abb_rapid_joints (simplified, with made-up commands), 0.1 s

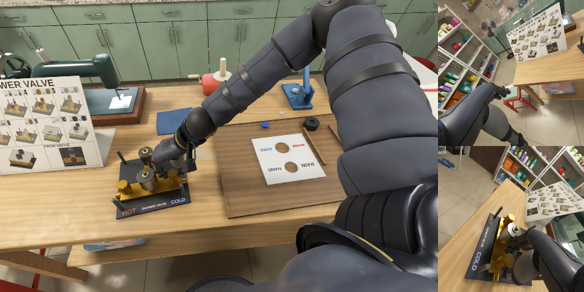R joints 111 33 -139 116 56 -17 48, 469 -77 81, 0 0 -100, 54 84 0, 26, tips 15 22 125, 24 62 126, 7 64 125, -10 40 66, -22 39 59. L joints -38 62 86 133 85 -104 23, 291 467 313, 0 0 -100, -98 -18 0, 96, tips 15 12 123, 21 -106 124, 4 -106 125, -13 -107 122, -28 -104 102. Torso joints 647. Base. Head -30 50. Camera 117 -37 594, 56 -32 -77, -50 -87 0
T_ROB_R: MoveAbsJ [111.3,33.2,-139.0,115.5,56.3,-16.9,47.8], v10, fine, tool0;
T_ROB_R: g_MoveTo 26.2;
T_ROB_R: Set_thumb [15.0,21.8,124.7];
T_ROB_R: Set_index [23.9,62.2,126.0];
T_ROB_R: Set_middle [6.6,63.8,125.2];
T_ROB_R: Set_ring [-9.7,40.3,66.1];
T_ROB_R: Set_little [-21.6,39.4,59.1];
T_ROB_L: MoveAbsJ [-37.6,62.3,86.1,133.4,85.5,-104.3,23.2], v10, fine, tool0;
T_ROB_L: g_MoveTo 96.0;
T_ROB_L: Set_thumb [15.1,12.1,123.1];
T_ROB_L: Set_index [21.1,-105.7,124.2];
T_ROB_L: Set_middle [4.0,-106.2,125.3];
T_ROB_L: Set_ring [-12.5,-106.9,121.6];
T_ROB_L: Set_little [-28.1,-104.4,102.2];
Set_torso [646.9];
Set_base [0.0,0.0,0.0];
Set_head [-30.1,50.0];

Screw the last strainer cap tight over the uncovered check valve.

T_ROB_R: MoveAbsJ [104.8,38.0,-129.8,118.6,48.6,-30.0,58.2], v400, fine, tool0;
T_ROB_R: g_MoveTo 18.8;
T_ROB_R: Set_thumb [15.5,30.4,122.7];
T_ROB_R: Set_index [23.4,58.0,124.3];
T_ROB_R: Set_middle [5.6,61.8,124.2];
T_ROB_R: Set_ring [-9.8,40.4,65.9];
T_ROB_R: Set_little [-21.5,39.4,58.8];
T_ROB_L: MoveAbsJ [-37.6,62.5,86.2,133.3,85.6,-104.5,23.3], v10, fine, tool0;
T_ROB_L: Set_thumb [15.0,12.0,123.1];
Set_torso [645.6];
